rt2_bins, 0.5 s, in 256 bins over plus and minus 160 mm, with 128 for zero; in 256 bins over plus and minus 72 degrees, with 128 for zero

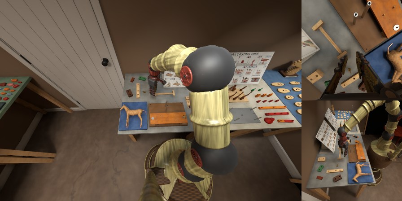R 549 164 116, 0 -1 -100, -85 53 0, 30. Base. Head 0 58. Camera 45 193 801, 52 0 -85, 0 -100 0

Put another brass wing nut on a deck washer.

0 179 188 98 129 128 154 197 128 128 128 128 128
